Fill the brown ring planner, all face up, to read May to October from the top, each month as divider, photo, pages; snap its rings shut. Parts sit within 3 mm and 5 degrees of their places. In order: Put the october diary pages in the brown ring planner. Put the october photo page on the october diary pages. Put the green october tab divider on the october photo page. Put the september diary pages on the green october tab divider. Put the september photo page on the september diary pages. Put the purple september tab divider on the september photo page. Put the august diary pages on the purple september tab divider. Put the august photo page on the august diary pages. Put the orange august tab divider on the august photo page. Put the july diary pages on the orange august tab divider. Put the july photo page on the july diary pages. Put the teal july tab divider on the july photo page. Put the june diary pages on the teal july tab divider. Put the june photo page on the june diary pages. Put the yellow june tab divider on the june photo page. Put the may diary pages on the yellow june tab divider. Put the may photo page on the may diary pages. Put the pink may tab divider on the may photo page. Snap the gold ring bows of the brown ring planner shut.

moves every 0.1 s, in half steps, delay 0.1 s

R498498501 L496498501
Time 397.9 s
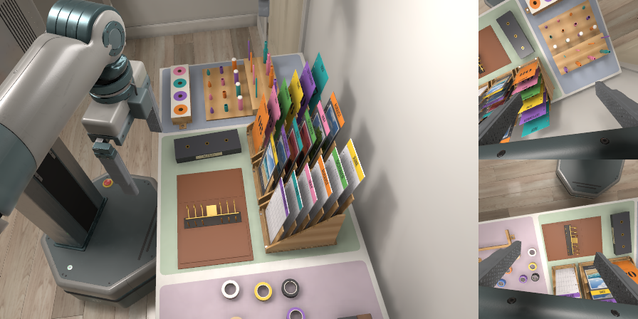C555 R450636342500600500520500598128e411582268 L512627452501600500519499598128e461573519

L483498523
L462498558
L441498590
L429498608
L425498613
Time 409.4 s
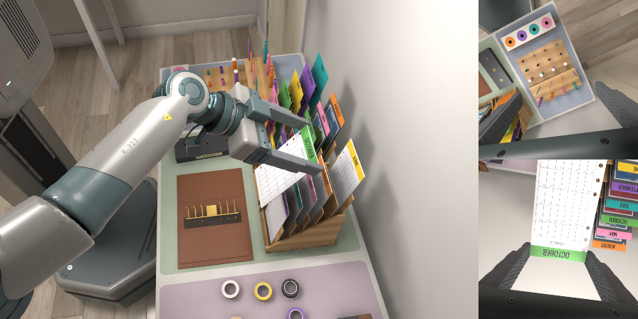C555 R524646348575565508490500599094e421596275 L485627493500600500519499598128e431582556

R425632489494500549500e508514508 Le503498497
R427632490494500549500e514518513
R429632490494500549500e519528518
R431632489494500549500e522530521
R433630489496500549500
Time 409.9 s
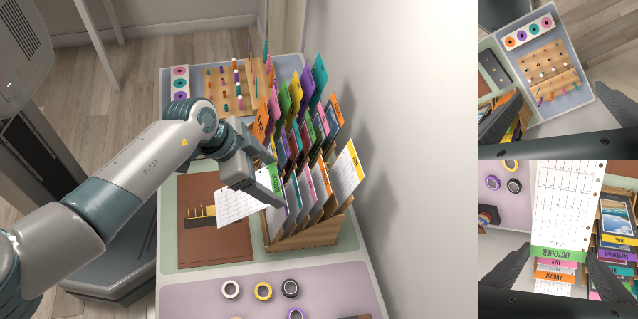C555 R509674346549587505490500599094e424600277 L485627493501600500519499598128e431581556

R435634490496500549500
R437632490496500547500
R442632493494500547500
R446630492494500547500e536556550
R455616493495500543500e535554553
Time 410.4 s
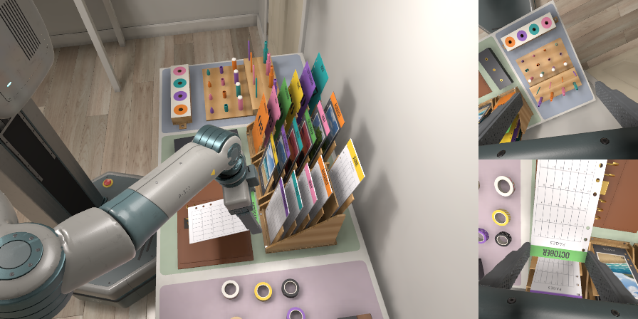C555 R497702345516599502490500599094e429611284 L485627493501600500519499598128e431582556

R465600495497500534500e532550551
R477576498497500521500
R485556498
R493530498
hold
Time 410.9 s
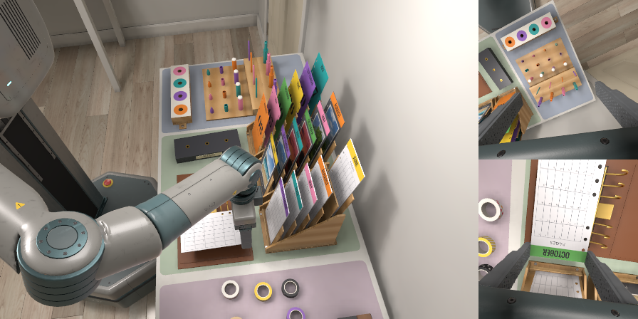C555 R492718344500600500490500599094e433619290 L485627494500600500519499598128e431581556

hold
hold
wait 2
R495500497501500504500
R493502498500502506500
R491502498499502511500
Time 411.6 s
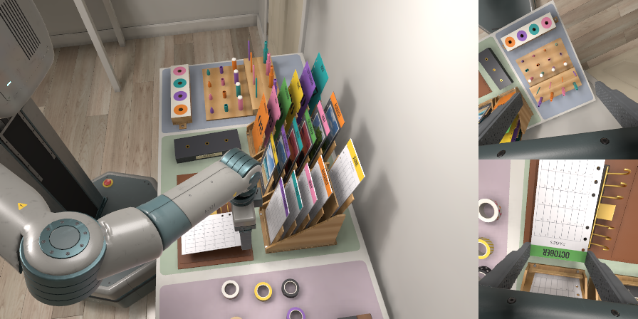C555 R492719344499600500490500600094e433620291 L485627494500600500519499598128e431581556

R491502498499502511500
R493504498
R495508497499500504500
R498512499
R498516499
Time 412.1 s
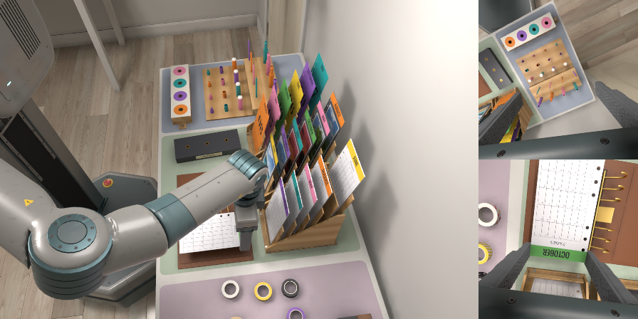C555 R491720344493600499491500600094e435621293 L485627494500600500519499598128e431581556

R498520499
R498522499
R498520499
R498518499
R498512499
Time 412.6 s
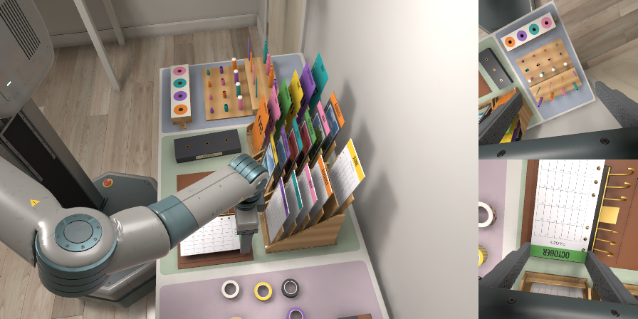C555 R491725344493600499491500600094e435624294 L485627494500600500519499598128e431581556

hold
hold
hold
R498498499500500500516
hold
hold
